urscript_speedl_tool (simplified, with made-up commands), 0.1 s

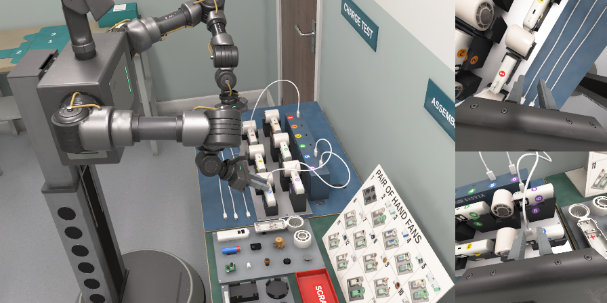R 42 1029 1240, 82 56 9, 11 0 -99, 23. L -44 1006 1525, 12 97 -20, -91 2 -41, 28. Base. Camera 1105, -4 58 81, 100 8 0

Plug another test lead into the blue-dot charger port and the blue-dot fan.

right: speedl(in_tool([-0.002, -0.004, -0.053, 0.00, 0.00, 0.00]), a=5)
right: rq_move(201)
left: speedl(in_tool([0.000, 0.000, 0.000, 0.00, 0.00, 0.00]), a=5)
left: rq_move(190)
set_base([0.000, 0.000, 0.00])
